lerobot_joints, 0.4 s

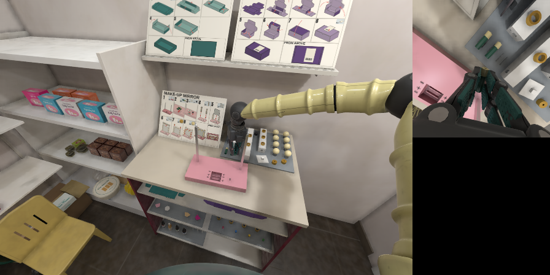R joints 113 31 54 100 105 65 48, 760 -110 94, 1 -1 -100, 20 -98 1, 14. Torso joints 678. Base. Camera 136 3 678, 78 4 -63, 5 -100 0
{"j1.pos": 112.5, "j2.pos": 31.3, "j3.pos": 54.4, "j4.pos": 100.3, "j5.pos": 105.4, "j6.pos": 64.6, "j7.pos": 48.1, "grip.pos": 12, "t1.pos": 677.9, "forward.pos": 0.0, "left.pos": 0.0, "turn_left.pos": 0.0}

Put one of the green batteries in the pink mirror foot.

{"j1.pos": 112.0, "j2.pos": 31.0, "j3.pos": 56.2, "j4.pos": 101.7, "j5.pos": 104.9, "j6.pos": 65.6, "j7.pos": 32.6, "grip.pos": 8, "t1.pos": 677.8, "forward.pos": 0.1, "left.pos": 0.0, "turn_left.pos": 0.0}
